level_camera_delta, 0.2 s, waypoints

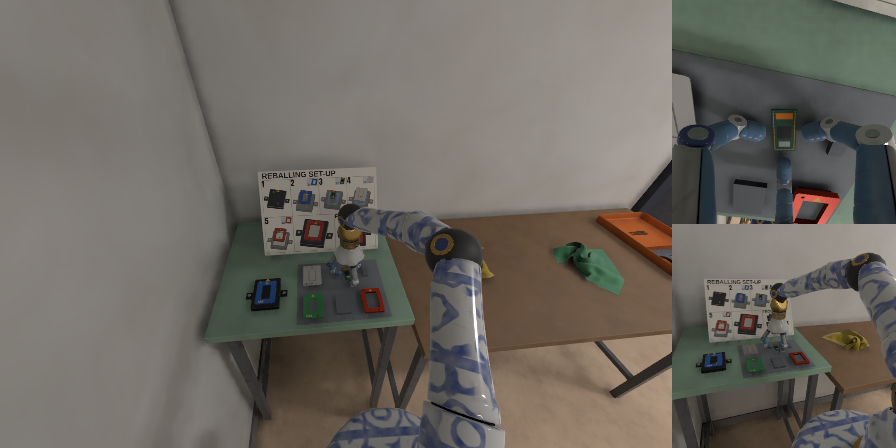R 40 705 604, 0 100 0, 97 0 -23, 43, tips 0 -30 132, 25 15 132, -25 15 132. Base. Camera 708, 0 62 78, 100 0 0

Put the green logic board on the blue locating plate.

R500504500500500500501t500500500i500500500m500500500
